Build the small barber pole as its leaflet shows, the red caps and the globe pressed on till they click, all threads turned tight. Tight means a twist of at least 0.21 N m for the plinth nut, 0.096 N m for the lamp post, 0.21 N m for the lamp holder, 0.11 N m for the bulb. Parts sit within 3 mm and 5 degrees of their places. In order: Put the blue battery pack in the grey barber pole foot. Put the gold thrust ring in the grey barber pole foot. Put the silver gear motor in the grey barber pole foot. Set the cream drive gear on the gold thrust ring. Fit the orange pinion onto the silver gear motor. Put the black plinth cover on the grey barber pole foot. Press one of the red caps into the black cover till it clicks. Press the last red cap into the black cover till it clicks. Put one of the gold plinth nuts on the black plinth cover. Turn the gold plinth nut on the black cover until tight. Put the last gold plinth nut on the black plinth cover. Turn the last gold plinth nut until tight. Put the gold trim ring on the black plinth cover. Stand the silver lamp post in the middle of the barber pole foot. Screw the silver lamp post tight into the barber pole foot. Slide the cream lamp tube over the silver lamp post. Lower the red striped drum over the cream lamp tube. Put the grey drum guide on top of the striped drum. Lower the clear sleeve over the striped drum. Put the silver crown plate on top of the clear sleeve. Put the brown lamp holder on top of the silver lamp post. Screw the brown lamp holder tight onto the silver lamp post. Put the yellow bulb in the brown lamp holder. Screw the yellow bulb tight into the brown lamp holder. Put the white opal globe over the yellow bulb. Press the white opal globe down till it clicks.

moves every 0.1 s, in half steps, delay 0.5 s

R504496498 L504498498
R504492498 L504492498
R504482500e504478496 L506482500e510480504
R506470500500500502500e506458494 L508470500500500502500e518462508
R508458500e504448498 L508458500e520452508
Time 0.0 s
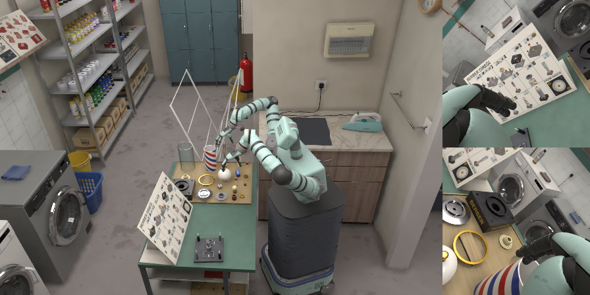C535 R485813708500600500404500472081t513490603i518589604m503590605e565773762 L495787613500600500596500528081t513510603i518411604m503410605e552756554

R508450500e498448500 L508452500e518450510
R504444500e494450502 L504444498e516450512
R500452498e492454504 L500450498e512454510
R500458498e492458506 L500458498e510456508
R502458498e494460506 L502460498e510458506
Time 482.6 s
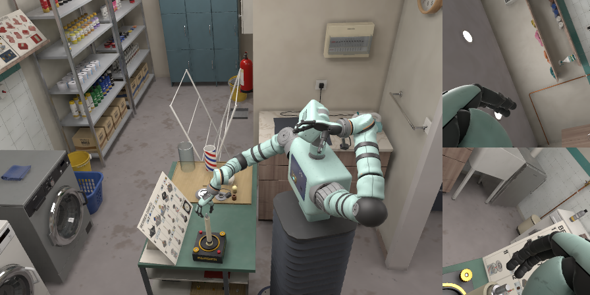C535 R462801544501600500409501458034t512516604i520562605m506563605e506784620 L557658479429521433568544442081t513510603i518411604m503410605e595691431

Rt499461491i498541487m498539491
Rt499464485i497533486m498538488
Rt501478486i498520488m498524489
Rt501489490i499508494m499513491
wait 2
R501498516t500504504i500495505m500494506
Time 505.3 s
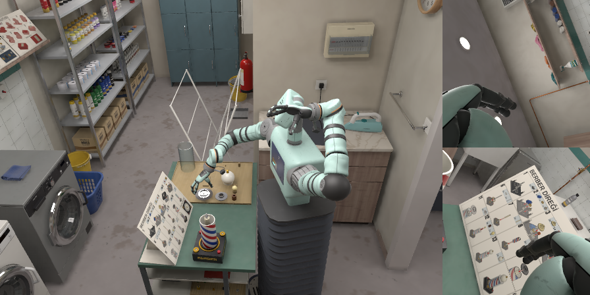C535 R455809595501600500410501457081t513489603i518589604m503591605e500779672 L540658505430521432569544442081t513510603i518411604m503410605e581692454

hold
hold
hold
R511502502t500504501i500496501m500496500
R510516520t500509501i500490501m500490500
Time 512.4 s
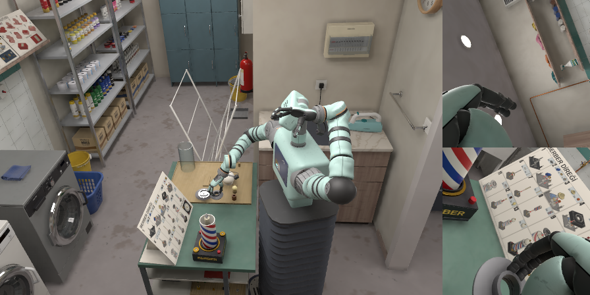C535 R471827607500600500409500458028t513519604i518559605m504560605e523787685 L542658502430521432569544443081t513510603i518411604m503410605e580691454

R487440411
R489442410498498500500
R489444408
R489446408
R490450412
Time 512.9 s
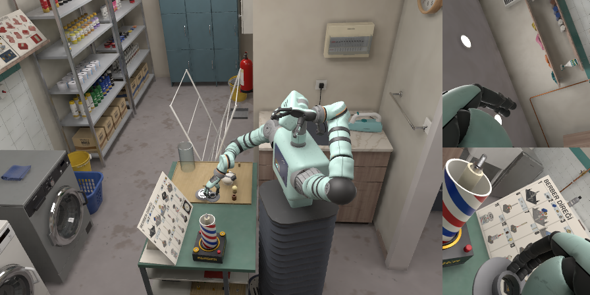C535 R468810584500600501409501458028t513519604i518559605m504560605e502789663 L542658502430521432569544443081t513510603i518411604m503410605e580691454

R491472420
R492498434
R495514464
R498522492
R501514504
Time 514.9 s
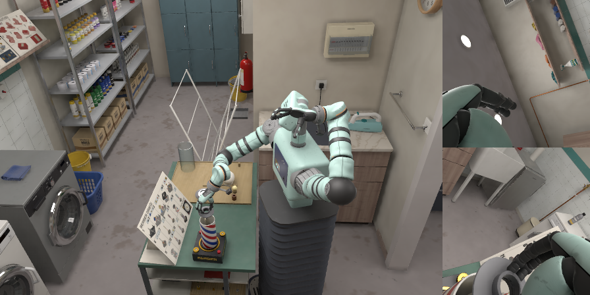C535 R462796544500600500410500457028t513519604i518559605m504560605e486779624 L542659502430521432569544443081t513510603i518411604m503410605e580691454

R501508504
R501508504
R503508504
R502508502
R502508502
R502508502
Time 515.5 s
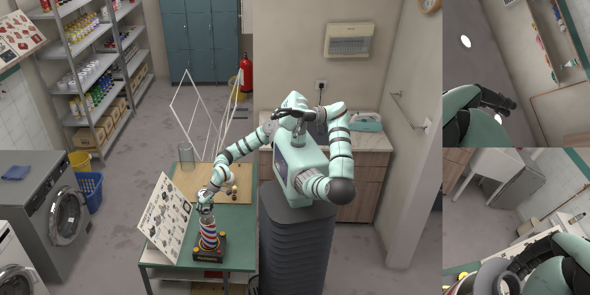C535 R462797544500600500410500457028t513519604i518559605m504560605e486780625 L542659502430521432569544443081t513510603i518411604m503410605e580691454

R501506504
R501506504
R501508504
R502508502
R502508502
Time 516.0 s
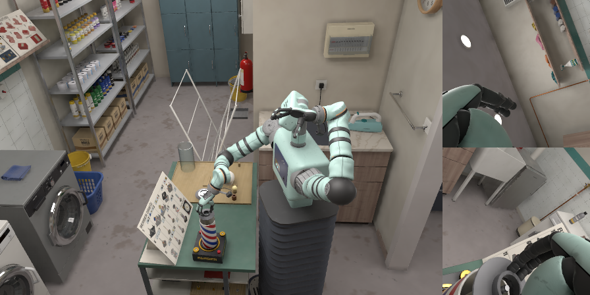C535 R462801544500600500410500457028t513519604i518559605m504560605e487781625 L542659502430521432569544443081t513510603i518411604m503410605e580691454

R502508502t500518495m500492497
R501506504
R503506504
R502508502
R500508502
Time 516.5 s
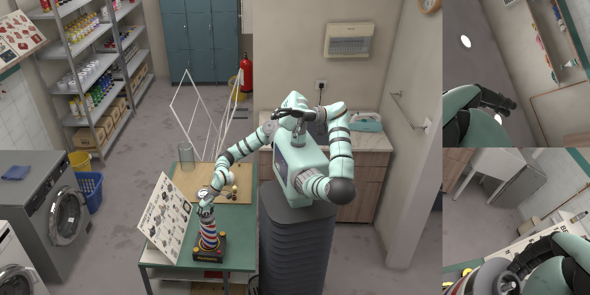C535 R462804544500600500410500457028t513519604i518559605m504560605e488783626 L542659502430521432569544443081t513510603i518411604m503410605e580691454

R501506504
R503506504
R502508502
R500506502
R501504504
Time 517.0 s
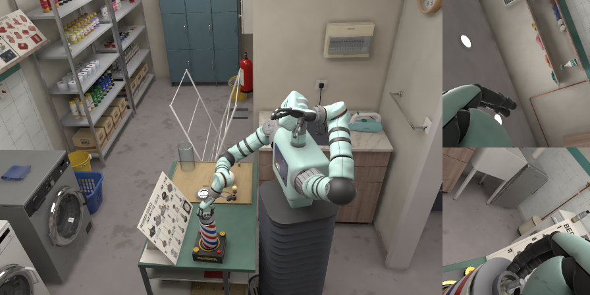C535 R462807544500600500410500457028t513518604i518558605m503560605e489784626 L542659502430521432569544443081t513510603i518411604m503410605e580691454

hold
R500496502
R500496502
hold
hold
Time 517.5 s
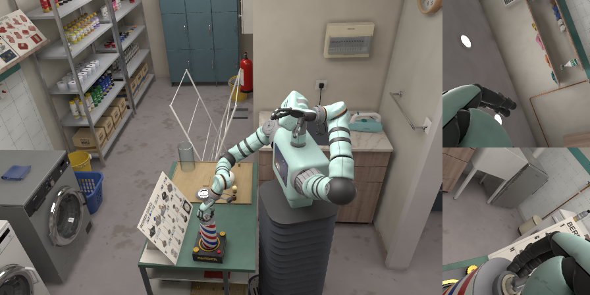C535 R462809544500600500410500457028t513518604i518558605m503560605e489785627 L542659502430521432569544443081t513510603i518411604m503410605e580691454

hold
hold
Rt501514497i500492498m500494499
R501498504t500505499i500497499m500498499
Rt500499500i500501500m500501500
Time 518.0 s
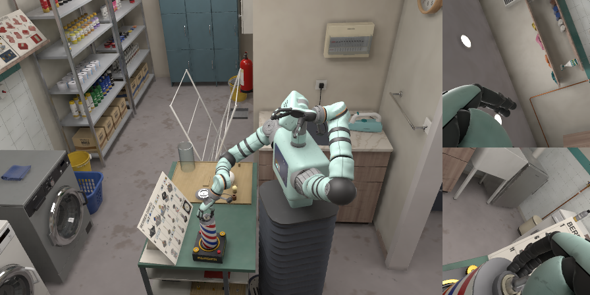C535 R462809544500600500410500457028t513518604i518558605m503559605e489785627 L542659502430521432569544443081t513510603i518411604m503410605e580691454

Rt500499500i500501500m500501500
Rt500498500i500502500m500502500
Rt500498500i500502500m500502500
Rt500495500i500506500m500506500
Rt500490500i500511500m500511500
Rt500485500i500516500m500515500
Rt500483500i500518500m500518500
Rt500482499i500518499m500518500
Rt500482496i500518496m500519497
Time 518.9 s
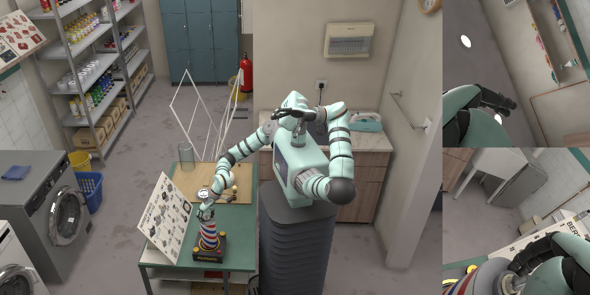C535 R462809544500600500410500457034t513515604i518561605m503562605e489785627 L542659502430521432569544443081t513510603i518411604m503410605e580691454

Rt500482493i500518492m500518493
Rt501485491i500515491m500516491
Rt500490493
Rm500505497
Ri500502499
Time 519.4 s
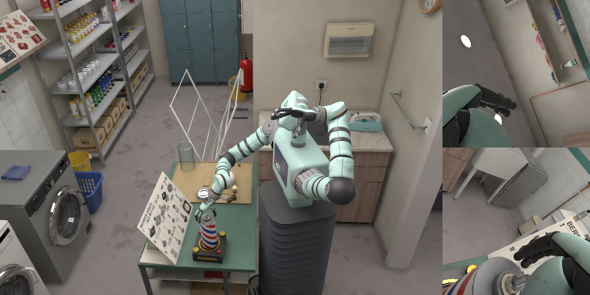C535 R462809545500600500410500457079t513493604i518585605m503585605e489785627 L542659502430521432569544443081t513510603i518411604m503410605e580691454

hold
hold
hold
R502494502
R501484504
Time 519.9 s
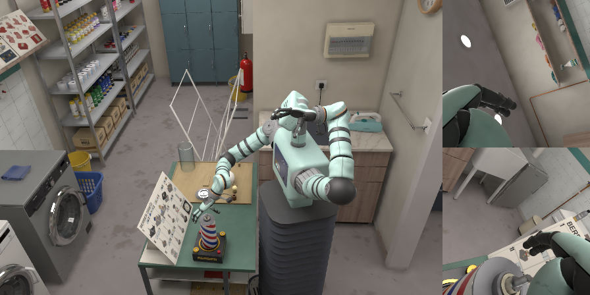C535 R462809544500600500410500457081t513476595i518602595m503604597e489785627 L542659502430521432569544443081t513510603i518411604m503410605e580691454

R500474510500502500500
R493480542500506500500
R483492577500510500500
R478500599500514500500
R476502607500516500500
R474502610502516500500
R476504609502516500500
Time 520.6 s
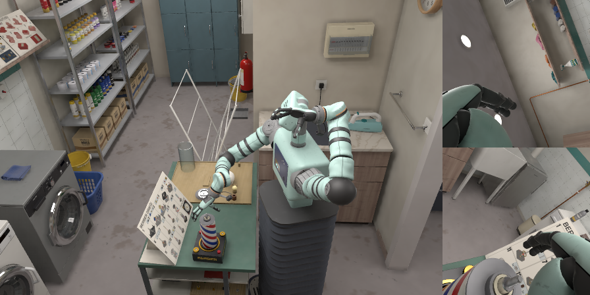C535 R462806546500600500409500458081t513476595i518603595m503604597e489784627 L542659502430521432569544443081t513510603i518411604m503410605e580691454

R475504607502516500500
R475502607502516500500
R475502607500516500500
R475504607500516500500
R475504607502516500500
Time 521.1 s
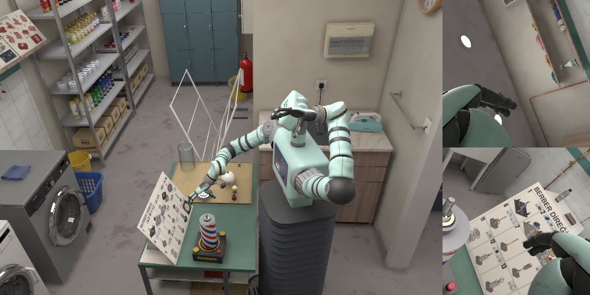C535 R455807573500600500404500471081t513476595i518603595m503604597e492785648 L541658502430521432569544443081t513510603i518411604m503410605e580691454

R475502607502516502500
R474502608500516502500
R474502608500516500500
R475502605502514500500
R475502605502514500500
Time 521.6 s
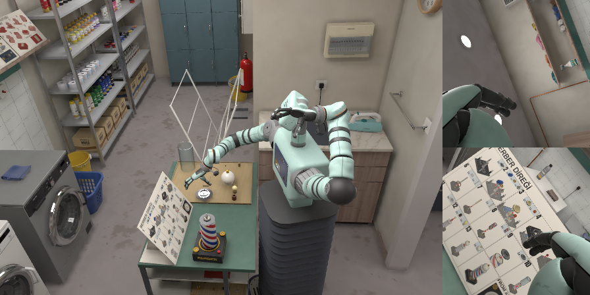C535 R448808603500600500401500485081t513476595i518603595m503604597e501782670 L542658502430521432569544443081t513510603i518411604m503410605e580691454

R475502605500516500500
R475502605500516502500
R475502605500516502500
R475502605502516500500
R475502605502516500500
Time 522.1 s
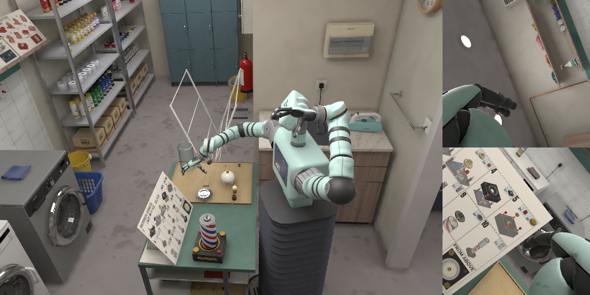C535 R441810633500600500400500499081t513476595i518603595m503604597e513775686 L542658502430521432569544443081t513510603i518411604m503410605e580691454

R475502605500516502500
R475502603500516502500
R475502603502516502500
R475502603502516502500
R475502605502516500500
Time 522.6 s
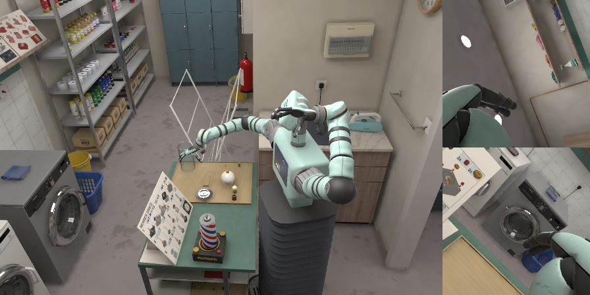C535 R433811662501600500401501514081t513476595i518603596m503604597e521768694 L542658503430521432569544443081t513510603i518411604m503410605e580691454

R475502603502516500500
R474502601502516502500
R477502595502514502500
R479502584502512502500
R485506556502508502500
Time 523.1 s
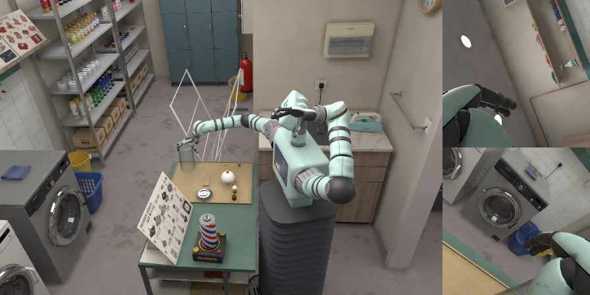C535 R426812692500600500404500529081t513476595i518603596m503604597e522765696 L542658503430521432569544443081t513510603i518411604m503410605e580691454

R493512526502506500500
R497506507
R500500498
hold
hold
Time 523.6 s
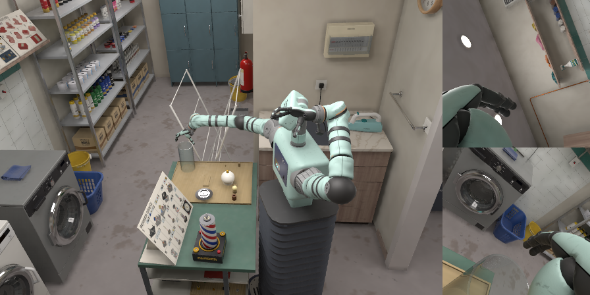C535 R420814718500600499409500541081t513476595i518603596m503604597e513765691 L542658503430521432569544442081t513510603i518411604m503410605e580691454

hold
hold
R501496496
R503494493
hold
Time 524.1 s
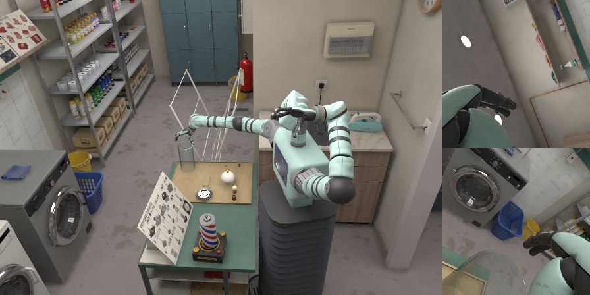C535 R419816720500600500410500543081t513476595i518603596m503604597e510766689 L542658503430521432569544443081t513510603i518411604m503410605e580691454

R502496498
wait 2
R500506498
R498516498500498500500
R498526498
R500532500
R502528500
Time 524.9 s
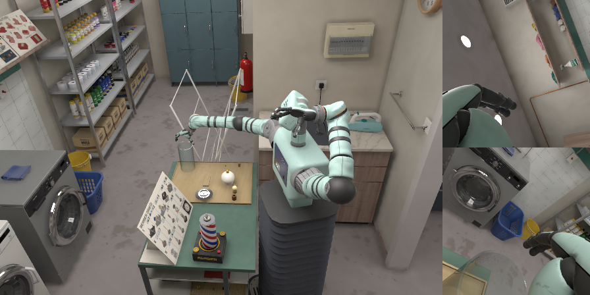C535 R419816719500600500410500543081t513476595i518603596m503604597e510766689 L542658503430521432569544443081t513510603i518411604m503410605e580691454

R502520498
R502510498500500502500
hold
hold
hold
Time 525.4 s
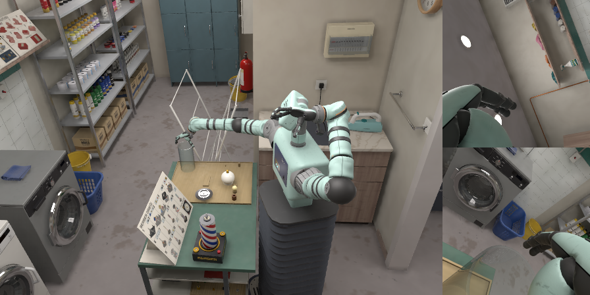C535 R418822720500600500409500542081t513476595i518603596m503604597e508768686 L542658503430521432569544443081t513510603i518411604m503410605e580691454

hold
Rt500502502i500495503m500494503
hold
Rt500502502i500496503m500495503
Rt500503502i500497503m500496503
Ri500497503m500496503
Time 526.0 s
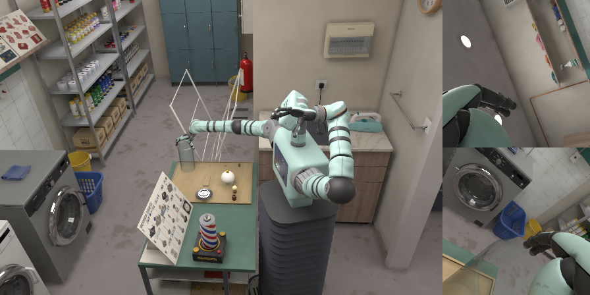C535 R419825720500600500409500542081t513476595i518603596m503604597e508770685 L542658503430521432569544443081t513510603i518411604m503410605e580691454

Rt500503502i500494503m500496503
Rt500504502i500499500m500495503
Rm500495503
Rt500499499m500495502
Rt500506502i500492503m500497500
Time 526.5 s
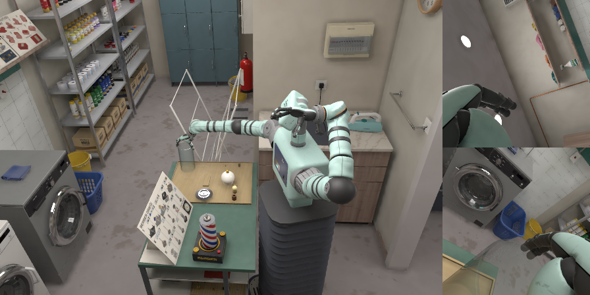C535 R418825720500600500409500542081t513479598i518598599m503597601e508769685 L541658503430521432569544443081t513510603i518411604m503410605e580691454

Rt501516505i499486505m500494500
Rt501525507i499482506m500491501
R503490495m500490501
R503482493t501523505i500484505m501489502
R505470476500494500500
R513464446500488500500t499522504i499484504
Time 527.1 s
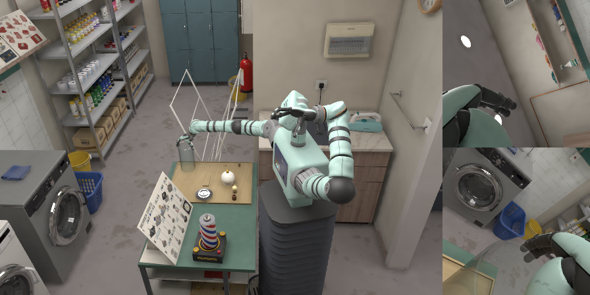C535 R418825720499600500409499542081t513481599i518596600m503593604e508769685 L542658503430521432569544443081t513510603i518411604m503410605e580691454

R522458422500484500500
R527454406500480500500
R528452400498478498500
R526452401498478498500
R524454401498478498500
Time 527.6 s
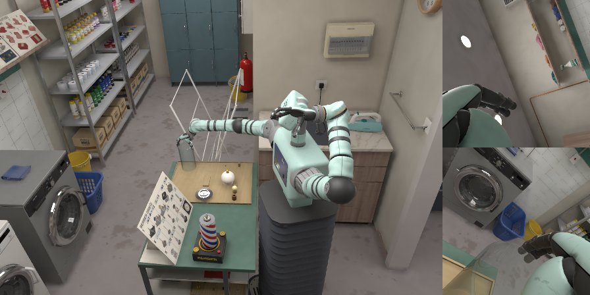C535 R419822717500600500408499540081t514486601i519594602m503593604e511769688 L541658503430521432569544443081t513510603i518411604m503410605e580691454

R524454401498478498500t498519503i499482505m501486501
R524454401498478500500
R526454401498478500500
R527454402500478498500
R527452402500478498500
